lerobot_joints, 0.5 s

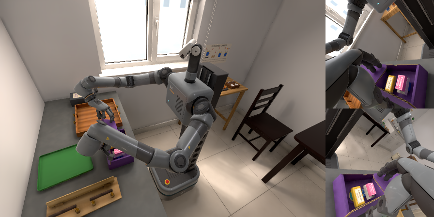R joints 57 43 -30 83 114 -104 -83, 553 -110 211, 1 23 -97, -69 71 17, 80, tips 17 -1 124, 28 95 125, 6 95 125, -13 40 67. L joints 57 42 -30 83 113 -104 -84, 555 107 211, 2 -24 -97, 70 70 -16, 80, tips 17 2 124, 28 -95 125, 6 -95 124, -13 -40 67. Torso joints 615. Base. Camera 571 632 860, -39 -68 -62, -90 43 9
{"right_j1.pos": 57.4, "right_j2.pos": 42.7, "right_j3.pos": -30.4, "right_j4.pos": 83.0, "right_j5.pos": 114.0, "right_j6.pos": -104.1, "right_j7.pos": -83.4, "right_grip.pos": 83, "right_thumb_x.pos": 16.5, "right_thumb_y.pos": -1.5, "right_thumb_z.pos": 123.5, "right_index_x.pos": 27.9, "right_index_y.pos": 94.5, "right_index_z.pos": 124.8, "right_middle_x.pos": 5.6, "right_middle_y.pos": 95.2, "right_middle_z.pos": 124.7, "right_ring_x.pos": -13.1, "right_ring_y.pos": 40.3, "right_ring_z.pos": 66.6, "left_j1.pos": 57.2, "left_j2.pos": 42.3, "left_j3.pos": -30.1, "left_j4.pos": 83.1, "left_j5.pos": 113.4, "left_j6.pos": -103.7, "left_j7.pos": -84.2, "left_grip.pos": 83, "left_thumb_x.pos": 16.5, "left_thumb_y.pos": 1.8, "left_thumb_z.pos": 123.5, "left_index_x.pos": 27.9, "left_index_y.pos": -94.5, "left_index_z.pos": 124.7, "left_middle_x.pos": 5.6, "left_middle_y.pos": -94.8, "left_middle_z.pos": 124.4, "left_ring_x.pos": -13.1, "left_ring_y.pos": -40.2, "left_ring_z.pos": 66.8, "t1.pos": 614.8, "forward.pos": 0.0, "left.pos": 0.0, "turn_left.pos": 0.0}

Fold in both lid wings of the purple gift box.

{"right_j1.pos": 52.3, "right_j2.pos": 47.0, "right_j3.pos": -29.6, "right_j4.pos": 86.4, "right_j5.pos": 118.3, "right_j6.pos": -95.1, "right_j7.pos": -78.7, "right_grip.pos": 83, "right_thumb_x.pos": 16.7, "right_thumb_y.pos": -1.4, "right_thumb_z.pos": 123.6, "right_index_x.pos": 27.5, "right_index_y.pos": 94.0, "right_index_z.pos": 124.7, "right_middle_x.pos": 5.6, "right_middle_y.pos": 95.5, "right_middle_z.pos": 124.7, "right_ring_x.pos": -13.1, "right_ring_y.pos": 40.3, "right_ring_z.pos": 66.7, "left_j1.pos": 51.1, "left_j2.pos": 44.7, "left_j3.pos": -27.4, "left_j4.pos": 86.1, "left_j5.pos": 116.2, "left_j6.pos": -96.3, "left_j7.pos": -78.9, "left_grip.pos": 81, "left_thumb_x.pos": 16.6, "left_thumb_y.pos": 1.8, "left_thumb_z.pos": 123.6, "left_index_x.pos": 27.7, "left_index_y.pos": -94.7, "left_index_z.pos": 124.7, "left_middle_x.pos": 5.6, "left_middle_y.pos": -90.8, "left_middle_z.pos": 124.7, "left_ring_x.pos": -13.1, "left_ring_y.pos": -40.2, "left_ring_z.pos": 66.2, "t1.pos": 615.2, "forward.pos": 0.0, "left.pos": 0.0, "turn_left.pos": 0.0}
